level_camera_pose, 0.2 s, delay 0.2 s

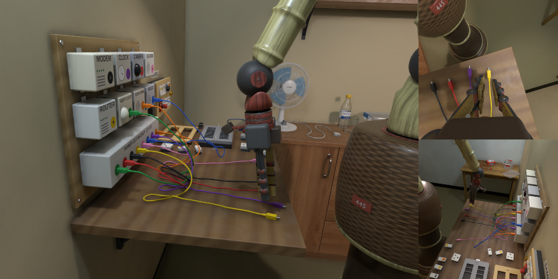R 157 331 622, 18 98 -6, -36 1 -93, 18. Base. Camera 405, 1 31 95, 100 -4 0
R539583406518598494464501407018 B500500500

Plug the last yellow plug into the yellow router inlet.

R542587404518598494465501406018
